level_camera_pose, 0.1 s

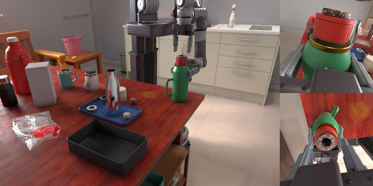R 205 229 1019, -1 100 0, -87 -1 48, 61. L 205 346 1018, -66 -1 -76, -76 0 66, 90. Base. Camera 1252, -1 41 91, 100 3 0
R551557505499600500413499548061 L551586504434499424424500566090 B500500500

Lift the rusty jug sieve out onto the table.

R551558505500600500413500549061 L551586504435500424424500565079
